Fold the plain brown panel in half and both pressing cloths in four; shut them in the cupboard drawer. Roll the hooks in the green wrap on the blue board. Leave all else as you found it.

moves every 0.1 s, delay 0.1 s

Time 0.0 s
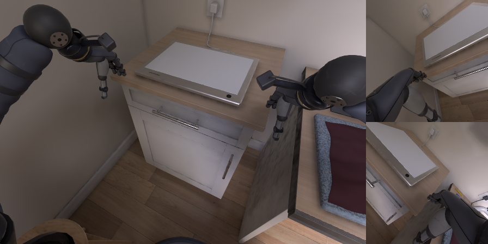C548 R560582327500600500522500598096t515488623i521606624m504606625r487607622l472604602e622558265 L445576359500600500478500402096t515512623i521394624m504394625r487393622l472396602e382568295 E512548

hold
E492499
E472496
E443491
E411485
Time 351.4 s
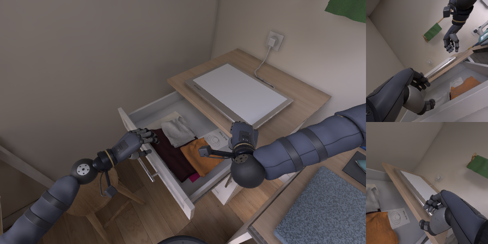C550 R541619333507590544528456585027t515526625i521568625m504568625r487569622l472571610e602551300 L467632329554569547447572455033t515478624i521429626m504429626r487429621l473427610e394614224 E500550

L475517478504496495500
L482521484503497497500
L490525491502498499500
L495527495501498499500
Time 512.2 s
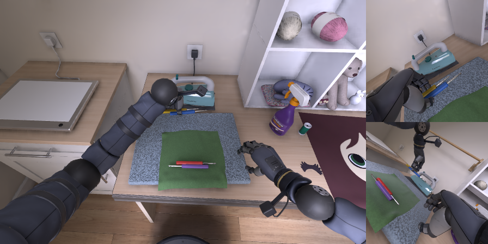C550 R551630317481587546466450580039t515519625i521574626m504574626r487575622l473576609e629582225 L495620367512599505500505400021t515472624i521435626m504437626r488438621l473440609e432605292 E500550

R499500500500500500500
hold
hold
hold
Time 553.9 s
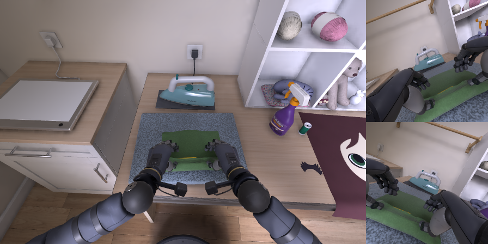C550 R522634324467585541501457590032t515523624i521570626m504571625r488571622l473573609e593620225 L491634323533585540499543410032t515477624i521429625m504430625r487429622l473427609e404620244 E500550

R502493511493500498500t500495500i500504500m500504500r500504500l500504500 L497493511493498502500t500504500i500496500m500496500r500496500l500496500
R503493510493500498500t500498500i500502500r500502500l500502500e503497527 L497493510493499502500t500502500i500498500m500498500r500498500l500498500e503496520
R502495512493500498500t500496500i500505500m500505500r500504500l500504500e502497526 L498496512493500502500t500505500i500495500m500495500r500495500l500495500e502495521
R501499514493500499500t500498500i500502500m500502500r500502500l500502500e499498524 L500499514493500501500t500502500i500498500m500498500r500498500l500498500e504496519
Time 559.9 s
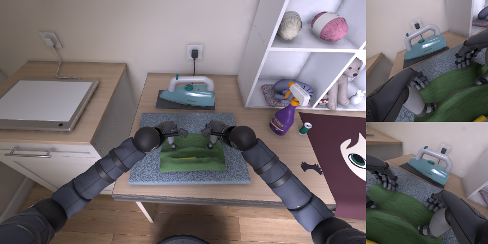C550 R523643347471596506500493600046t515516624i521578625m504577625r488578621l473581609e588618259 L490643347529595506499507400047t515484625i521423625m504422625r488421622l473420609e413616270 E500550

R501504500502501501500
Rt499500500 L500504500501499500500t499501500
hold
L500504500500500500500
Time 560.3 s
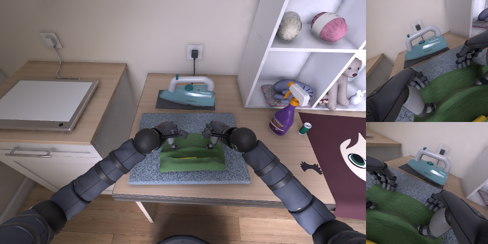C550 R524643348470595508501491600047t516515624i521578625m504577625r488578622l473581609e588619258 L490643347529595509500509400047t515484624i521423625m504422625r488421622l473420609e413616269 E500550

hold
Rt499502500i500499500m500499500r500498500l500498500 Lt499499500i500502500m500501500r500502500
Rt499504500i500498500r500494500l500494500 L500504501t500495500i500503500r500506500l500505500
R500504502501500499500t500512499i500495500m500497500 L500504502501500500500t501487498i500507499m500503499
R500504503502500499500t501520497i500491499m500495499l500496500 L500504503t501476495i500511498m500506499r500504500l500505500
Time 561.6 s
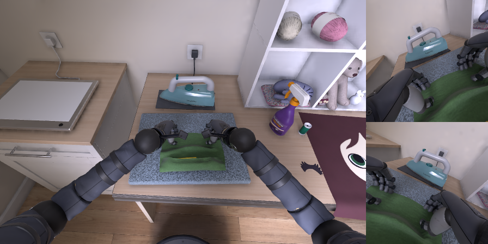C550 R524643350471595512501488599027t515528623i521569626m504570625r487568621l473572609e588619258 L490643349530595512500512401025t515471623i521431625m504431625r488432621l473428609e413616269 E500550

Rt499494502r500503501 Lt500508501
Rt499492502i500501500m500501500r500505501l500501500 Lt500509501i500499500m500499500r500497501
R500503500496500500500 L500502500496500500500t499510501
R500502500491500500500t499491501r500501500 L500501501491500500500t499510502i500498500m500498500r500498500l500499500
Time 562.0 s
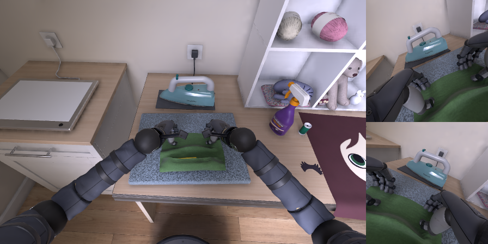C550 R524643350470595511501488599027t515527624i521570626m504570625r487572622l473572609e588619258 L490643349530595511500512401029t516474624i521431625m504430625r487429622l473428609e414616269 E500550

R499501501487500500500t499490501i500501500m500501500l500501500 L500500502487500500500t499508501
R499500502486499500500t500497500 L500500502486500500500t500501500i500498500m500498500r500498500l500498500
R500500501485499500500t501501500i500502500m500502500r500500499l500502500 L500499502486500500500t500496499
R500500500485500500500t501503499 L500499501485500500500t501497499i500497500m500497500r500497500l500497500
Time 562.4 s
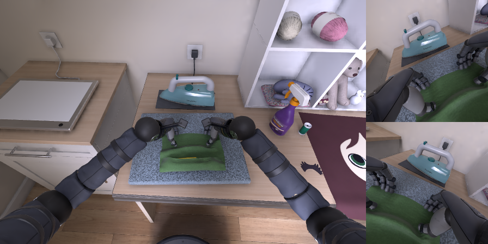C550 R524642350471595492500508600038t515518625i521571626m504571625r488574622l473574609e586616267 L490642349529595492500492400039t515482625i521428625m504428625r488426621l473426609e416613276 E500550

R499500499487500500500t500500499i500503500m500503500r500502500l500504500 L500499500486500500500t500499500i500497500r500497500l500497500
R499499498488500500500t500501500i500501500m500501500r499500500l500501500 L500499499489500500500t500501500m500498500
R499499497489500500500t500497500i500504500m500504500r499504501l500504500 L500499497490500500500t500503500i500497500m500497500r500496501l500497500
R499499497490500501500t500499500i500501500m500501500r499502501l500501500 L500499497490500500500t500501500i500499500m500498500r500498501l500498500
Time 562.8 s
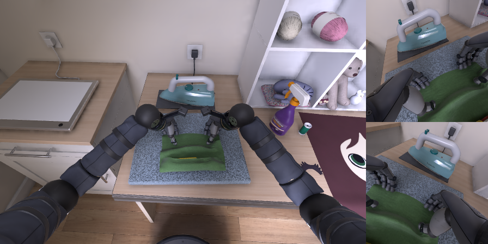C550 R524641349471593478500523597039t515520625i521574626m504574625r487575621l473576609e584614272 L490641348529593478500477403041t515481624i521425625m504425625r488423621l473423610e419611280 E500550

R500499497490500501500t500495500i500505500m500505500r500507501l499505500 L500499497490500500500t500504500i500496500m500496500r499495501l500496500
R500499497490500500500t500499500i500501500m500501500r500503500l499501500 L500499497490500500500t500502500i500499500m500499500r499498500l500499500
R499500496492500500500t500496500i500504500m500504500r500506500l500504500 L500500496492500500500t500504500i500496500m500497500r499495500l500496500
R499500495495500500500t500499500i500501500m500501500r500502500l500501500 L500501495495500500500t500501500i500499500m500499500r499498500l500499500
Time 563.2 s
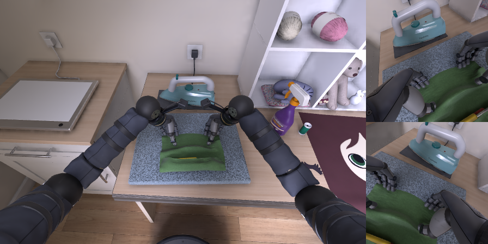C550 R524640347471589466500536593045t515516625i521577626m504577626r488580621l472580609e582612276 L490640347529589466500464407047t515484624i521422625m504422625r488419622l473420610e421609284 E500550

R499500493497500500500t500496500i500504500m500504500r500505501l500504500 L500501494497499500500t500503500i500497500m500497500r499497500l500497500
R499501493497500500500t500499500i500501500m500501500r500502501l500501500 L500501493497499500500t500501500i500499500m500499500r499499500l500499500
R500501494t500497500i500503500m500503500r499504501l500503500 L500501494497500500500t500503500i500497500m500497500r500498500l500497500
R500501494498500501500t500499500i500501500m500501500r499502500l500501500 L500501494t500501500i500499500m500499500r500499501l500499500
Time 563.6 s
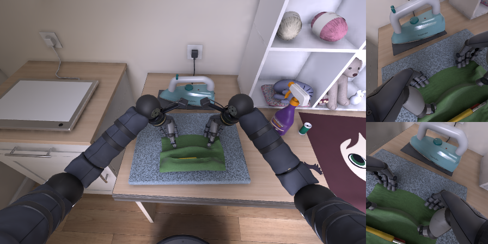C550 R524639345471588463500539592051t515514625i521580626m504580626r488584622l472583609e581612277 L490639344529588462500461408052t515486624i521420625m504420625r487416621l473417610e421609284 E500550

R500502494497500501500t500497500i500503500m500503500r499503500l500503500 L500501494498500499500t500503500i500497500m500497500r500498501l500498500
R499502493497500500500 L500501494497500499500
R499502495r499501501l500501500
Rr499500501 L500502498r499500500
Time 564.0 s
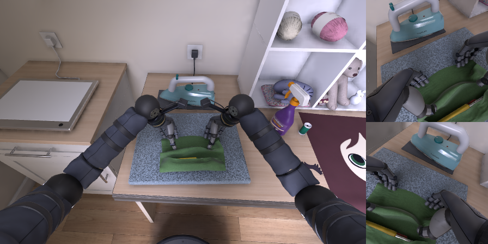C550 R524639343471587461500541591057t515511625i521583626m504583626r488587621l472586609e582612277 L490639342529587460500458409057t514489624i521417625m504417625r488414622l473414610e421609284 E500550

Rr499499501
Rr499498500 Lr499501500
Rt500501500i500499500m500499500r499499500l500499500
R500500498500500501500t501504500r500492500l500494500 L500499499r500501501
R500496499503500501500t501508499i500496499m500498499 L500496500
R500492500505500500500t501513498i500493499m500496499l500496500 L500493501r500501500
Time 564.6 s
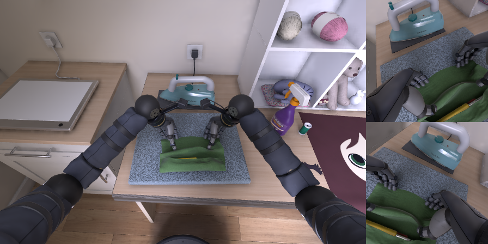C550 R524639342471587461500541591054t515513625i521582626m504583625r487581622l473582609e582612276 L490639342529587459500458409058t514490624i521417625m504417625r487415622l473414610e421609284 E500550

R499491500506500500500t499500500i500499500m500498500r500499500l500499500 L500491501t501499500i500501500m500501500
R495493499507500499500t499500500i500499500r500496500l500497500 L499492501r500501499l500501500
R490496496509499497500t500498501i500499501m500499501r500498500l500499500 L497495502499500500500r500502500l500500499
R485498494511499495500i500496500m500495500r500497500l500498500 L496496503t500499500r500501500l500501500
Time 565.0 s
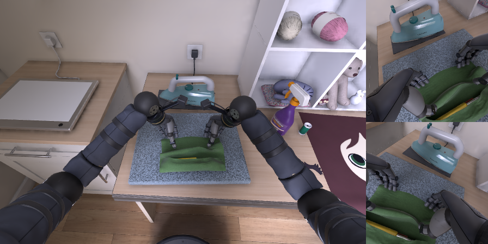C550 R523636343471591469500533594046t515518624i521579625m504580625r487578622l473579609e583613275 L490636342530586459500458409057t515489624i521417625m504417625r487416622l473415610e421609285 E500550

R484499493511499494500t500503500i500495500r500497500l500497500 L496497503498500500500t500499500i500501500m500501500r500501500
R484498493511499495500t500504500i500494500m500495500r500496500l500496500 L496497503t500496500i500502500r500501500l500501500
R485498494511498495500t500504500i500495500m500495500r500496500l500495500 L496497503498500500500t500499500i500501500l499500500
R489503495509499496500t500503500m500495500r500497500l500497500 L497497503t500497500i500502500m500501500r500501500l499501500
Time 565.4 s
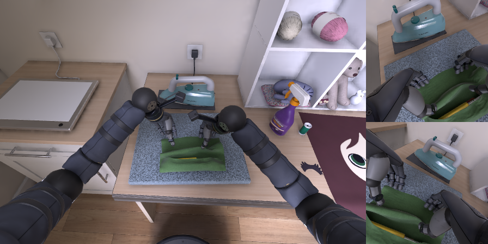C550 R517635340479596483501517598039t515520624i521573625m504575625r487573622l473576609e581615272 L489634343530585457500455410055t515488624i521418625m504418625r487418622l473416609e421607286 E500550

R494508496507500497500t500504500i500497500m500499500r500497500l500497500 L498499502499500500500t499500500m500502500r500501500l500501500
R496511497506500498500t500499500i500499500m500499500r500499500l500499500 L498500502498500500500i500501500l500502500
R497511498505500499500t500503500i500497500m500498500r500498500l500497500 L498500502t500499500i500501500r500502500l500501500
R497511498505500499500t501511498i500494499m500495499r500498500l500498500 L498500502499500500500m500501500l500501500
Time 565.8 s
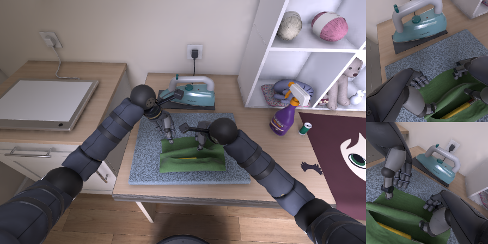C550 R514638339484599495500506600031t515524624i521569625m504572625r487570622l473572609e581617269 L487634344529584455500453412051t515486624i521420625m504420625r487419622l473417609e421606287 E500550

R497511497505500498500t500503500i500498500m500497500 L498500502499500500500r500501500
R498507498504500499500t500508498i500495499m500497499r500494500l500494500
R499503499t499496501i500502500m500500501r500499500l499500500 L500500500499500500500
Rr500501500l500501500 Lt500501500
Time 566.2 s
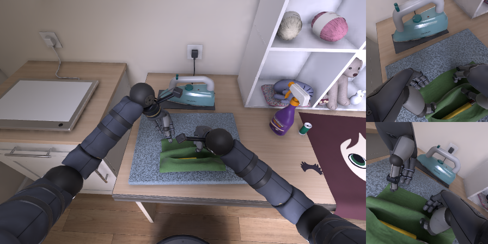C550 R512642339486599501500499600021t516530624i521565625m504567625r487567622l473569609e581618266 L487633345530584454500452412050t515485624i521421625m504420625r487420622l473418609e421606288 E500550

L500500500
hold
hold
Rt500501500i500499500m500499499r500496500l500496500
Rt501505499m500498499r500494500l500495500
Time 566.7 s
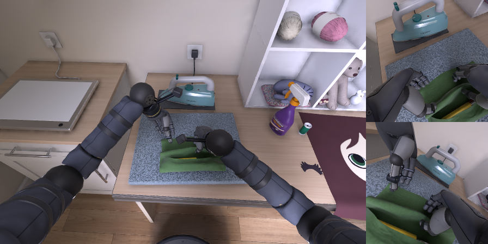C550 R512642339486599502500498600026t515526624i521567625m504568626r487568622l473570609e581618266 L487634345530583453500451413050t515486624i521421625m504420625r487420622l473418609e421606288 E500550

R500500499t500502500m500498500r500498500l500498500
Rt500502500m500499500r500498500l500498500
Rt500508498i500496499m500498499l500498500
Rt500499500i500500501m500499500r500500499l500499500
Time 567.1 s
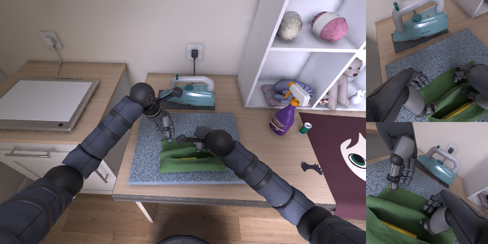C550 R512642338486599502500498600022t515529624i521566625m504566625r487564622l473566609e581618266 L486634345530583453500451413050t515486624i521421625m504420625r487420622l473418609e421606288 E500550

Rt500504499i500498500m500498500r500498500l500498500
Rt500497501i500500501m500500501r500502500l500502500
Rt500501500i500498500r500497500l500498500
R500501500t500498501m500499500r500498500l500499500
Rt500502500i500498500r500496500l500496500
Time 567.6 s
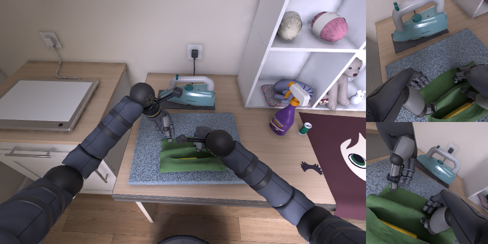C550 R512642338486599502500499600017t515532624i521564626m504565625r487563622l473565609e581618266 L486634345530583453500451413050t515486624i521421625m504420625r487420622l473418609e421606288 E500550

Rt501508498i500495499m500497499r500497500
Rt500500501i500499500m500499500r500499500l500499500
Rt500504499i500497499m500498500r500498500l500498500
Rt499497501i500500501r500502500l500502500
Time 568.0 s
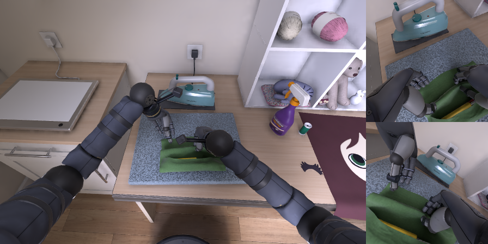C550 R512643338486599502500499600010t516536623i521560625m504562625r487559621l473561609e581618265 L486634345529583453500451413050t515486624i521421625m504420625r487420622l473418609e421606288 E500550

Rt500502500i500498500m500499500r500498500l500498500
Rt500499501i500499500m500499500r500499500l500499500
Rt500501500i500498499r500496500l500496500
Rt501507498i500495499m500498500r500497500l500497500
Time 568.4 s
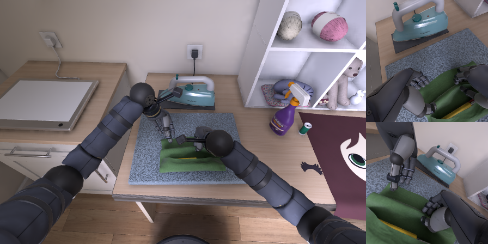C550 R512643338486599502500499600009t515535624i521559625m504561625r487557622l473560609e581618265 L486634345530583453500451413050t515486624i521421625m504420625r487420622l473418609e421606288 E500550

Rt499500500i500501500m500499500r500501500l499500500
Rt500505499i500499500r500499500l500499500
Rt501510497i500496499m500497499
Rt502515494i499492497m500496498
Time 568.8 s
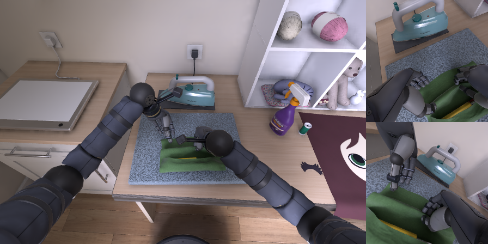C550 R512643338486599502500499600004t515539623i521557625m504560625r487556622l472558609e581618265 L486634345530583453500451413050t515486624i521421625m504420625r487420622l473418609e421606288 E500550

Rt501511496i499494498r500499500l500499500
Rt501511496i499493498r500499500l500499500
Rm500498500
Rr500499500l500499500
Rt502511496i500492497r500499500l500499500
Rm500497499r500499500l500498500
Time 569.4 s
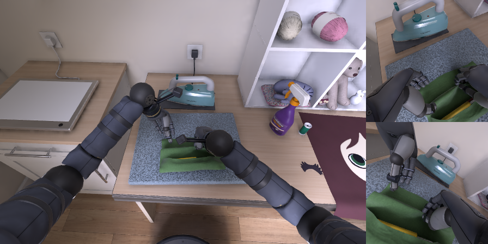C550 R512643338486599502500499600000t515543622i521556625m504556624r487553622l473555609e581618265 L486634345530583453500451413050t515486624i521421625m504420625r487420622l473418609e421606288 E500550

Rr500499500
hold
Ri499491497
hold
R500498499501500500500t502512496
R500494497502500500500
R500490495503500500500t502512495r500499500
R500489495504500500500m501497499l500499500
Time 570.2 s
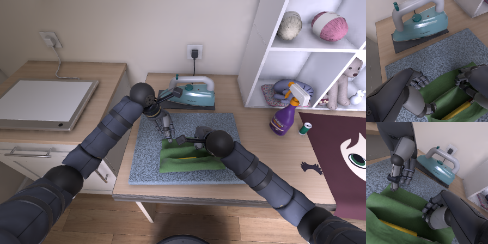C550 R512641338486599503500497600000t515544623i521557625m504556624r487553622l473554609e581618265 L486634345530583453500451413050t515486624i521421625m504420625r487420622l473418609e421606288 E500550

R500489494504500500500t502512495i500490496e505498499
R500488490505500500500
R500487488506500500500
R499487486507500500500
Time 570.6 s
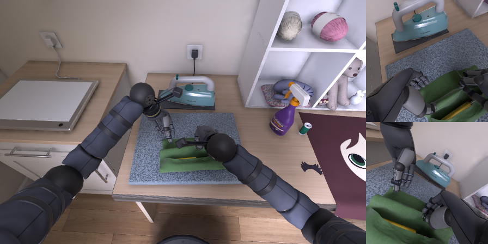C550 R512636335486599509501491600000t516543623i521557625m504556624r487552622l473553609e583618264 L487634345530583453500451413050t515486624i521421625m504420625r487420622l473418609e421606288 E500550

R499488488506500500500i499490497
hold
hold
hold
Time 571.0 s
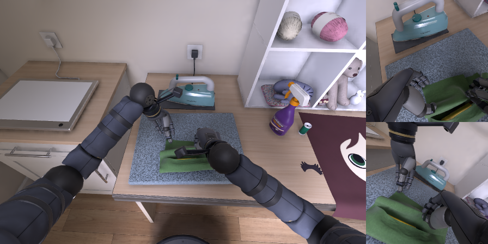C550 R512632331486597517500483599000t515543623i521556626m504555624r487552622l473553609e585619261 L486634345530583453500451413050t515486624i521421625m504420625r487420622l473418609e421606288 E500550

Rr500499500
hold
hold
R500498495503500500500
R500496490506500500500
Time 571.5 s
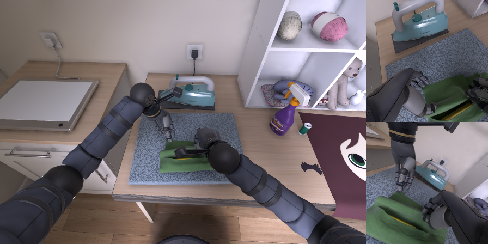C550 R512632331486598517500483599000t515543623i521556626m504555624r487551622l473553609e585619261 L486634345530583453500451413050t515486624i521421625m504420625r487420622l473418609e421606288 E500550

R500496487507500500500
R500496488508500500500
R500499488508500500500
R499501488508500500500
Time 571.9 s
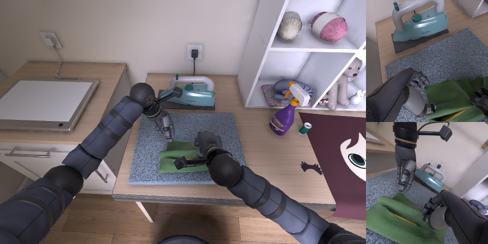C550 R512630326486595528500472596000t515543623i521556626m504555624r487551622l473553609e587620254 L486634345530583453500451413050t515486624i521421625m504420625r487420622l473418609e421606288 E500550

R499502487508500500500
R499502487508500500500
R500504488508500500500
R500506489508500500500
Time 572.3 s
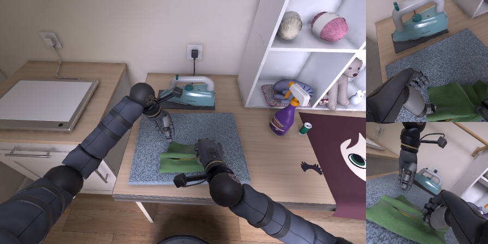C550 R512631321486591539500461592000t515543623i521556626m504555624r487551622l473553609e589621246 L486634345530583453500451413050t515486624i521421625m504420625r487420622l473418609e421606288 E500550

R500508489508500500500e507499484
R500507489508500500500e507499486
R499504493
hold
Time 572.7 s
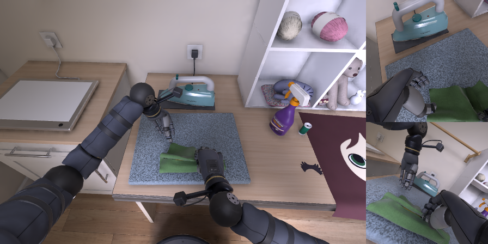C550 R512633318486586548500451587000t515543623i521556626m504555624r487551622l473553609e592621241 L486634345529583453500451413050t515486624i521421625m504420625r487420622l473418609e421606288 E500550

hold
hold
hold
R501504496502500500500
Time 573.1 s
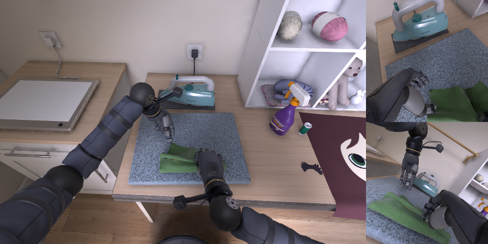C550 R512634317486586549500450587000t515543623i521556626m504555624r487551622l473553609e592621240 L487633345530583453500451413050t515486624i521421625m504420625r487420622l473418609e421606288 E500550

R500507494504500500500m500497499
R500505495t501508497i499493497m500498499r500502500l500502500
Rt500499500i500498499m500501500r500505500l500505500
Rt500493502i500501500m500502501r500507500l500506500
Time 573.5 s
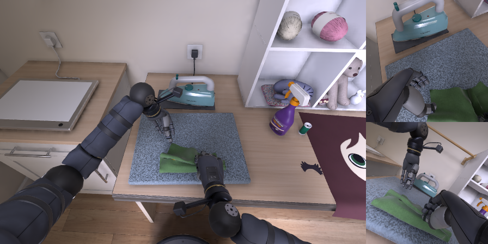C550 R512635316486584552500447585000t515543623i521557626m504555624r487552622l473554609e592621238 L486633345529583453500451413050t515486624i521421625m504420625r487420622l473418609e421606288 E500550

Rt500490502i500504500m500505501r500508500l500506500
Rt500490501i500505500m500505501r500506500l500506500
Rt500495500r500504500
Rm500501500
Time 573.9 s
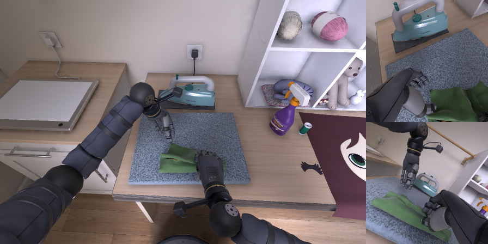C550 R512635316486584552500447585012t515533624i521560625m504561625r487560621l473562609e592621238 L486633345530583453500451413050t515486624i521421625m504420625r487420622l473418609e421606288 E500550

Rt500497500i500503500m500503500r500504500l500504500
Ri500503500
Rt500497500i500503500
Rm500501500
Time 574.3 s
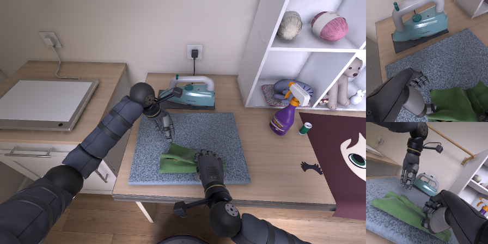C550 R512635316486584552500447585018t515530624i521564625m504564626r487565622l473566609e592621238 L486633345530583453500451413050t515486624i521421625m504420625r487420622l473418609e421606288 E500550

hold
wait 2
R501494501498496500500t500497500i500502500m500503500r500503500l499503500
R502488502496492500500t500496500i500504500m500504500r500504500l499504500
R503484502496491500500t500495500i500505500m500505500r500504500l500505500
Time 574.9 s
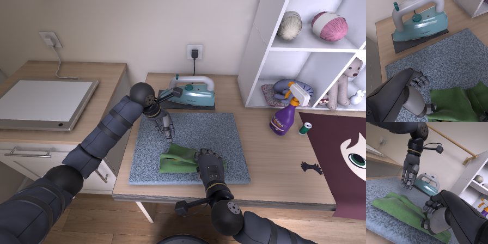C550 R512634316484585550497449586022t515528624i521565625m504566626r487566622l472568609e593620238 L487633345530583453500451413050t515486624i521421625m504420625r487420622l473418609e421606288 E500550

R503486502496490499500r500503500
R504490504496488498500
R504494507496487498500t500498500i500501500m500501500r500502500l500501500
R505495508496487498500m500501500
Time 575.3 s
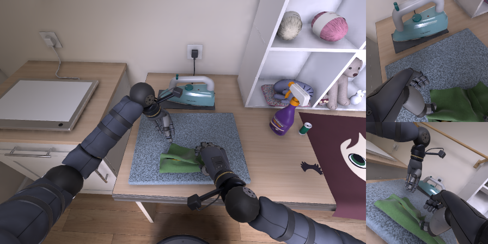C550 R513629317479588542482454587030t515524624i521570625m504570626r487570622l473572609e601614245 L487633345530583453500451413050t515486624i521421625m504420625r487420622l473418609e421606288 E500550

R505496508495487498500i500501500m500501500l500501500
R505496507495486497500m500501500l500501500
R505496507496486497500t500499500i500502500m500501500r500501500l500502500
R505496507496486498500i500501500
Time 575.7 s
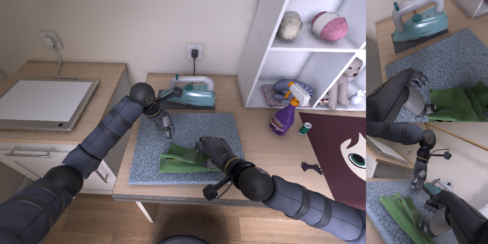C550 R515627320475592531463461584032t515523624i521571625m504571626r487571622l473573609e610605254 L486633345530583453500451413050t515486624i521421625m504420625r487420622l473418609e421606288 E500550

R505496508496486498500t500498500i500501500m500501500r500501500
R505496508496487498500t500499500r500501500
R504496507496487497500t500499500i500501500m500501500r500501500l500501500
R503499507496486496500e509472520
